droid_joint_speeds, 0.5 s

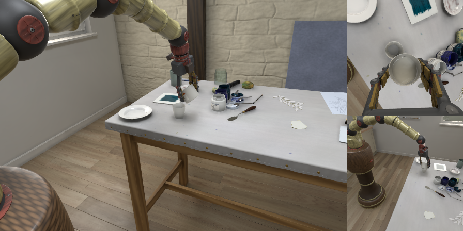R joints 4 65 0 52 2 46 105, 923 -48 128, 28 0 -96, 91 -33 26, 73. Torso joints 371. Camera -60 -502 537, 79 43 -43, 45 -89 -6

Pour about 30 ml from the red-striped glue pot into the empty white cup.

[-0.17, 0.04, 0.02, -0.03, -0.67, 0.02, 0.51, 0.49, 0.000]
